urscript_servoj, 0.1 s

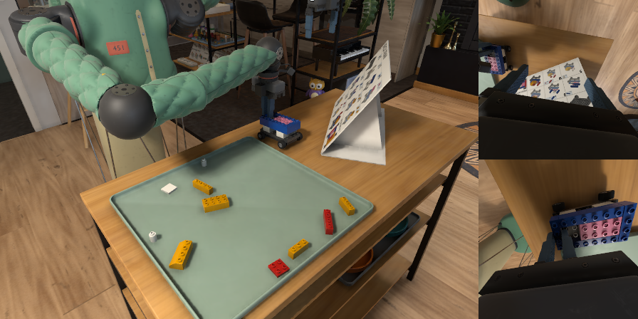R joints 81 -4 -90 105 -100 93 13, 487 322 82, 1 0 -100, 100 8 1, 15. L joints 31 123 -31 128 115 -76 17, 438 600 300, 0 0 -100, 0 100 0, 110. Torso joints 612. Base. Camera 1260 -322 558, -69 46 -55, 57 82 -3
servoj([1.4098, -0.0662, -1.5735, 1.8252, -1.7395, 1.6158, 0.2349]) # right
rq_move(221) # right
servoj([0.5342, 2.1497, -0.5482, 2.2284, 2.0020, -1.3254, 0.2999]) # left
rq_move(0) # left
set_torso([0.612])
set_base([0.000, 0.000, 0.0000])

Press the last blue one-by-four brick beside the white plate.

servoj([1.4020, -0.0653, -1.5808, 1.8218, -1.7432, 1.6096, 0.2311]) # right
rq_move(254) # right
servoj([0.5343, 2.1500, -0.5467, 2.2274, 2.0032, -1.3269, 0.2993]) # left
set_base([0.000, 0.000, 0.0003])
